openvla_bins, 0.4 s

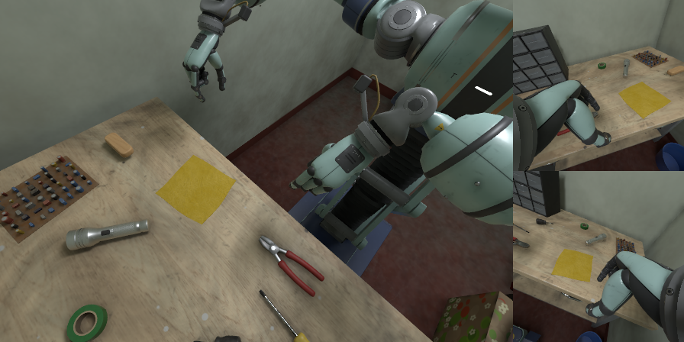R -120 -210 627, 14 67 73, -71 58 -39, 34, tips 15 12 125, 16 78 125, 6 44 74, -10 40 66. L 97 8 493, -34 25 91, 66 -63 41, 33, tips 15 -12 125, 16 -78 125, 6 -44 74, -10 -40 66. Camera 583, 9 -55 -83

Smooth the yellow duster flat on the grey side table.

112 178 137 113 148 115 80 128 129 128 128 126 128 129 128 128 129 128 128 75 121 172 163 104 139 78 128 127 128 128 131 128 129 128 128 128 128 127
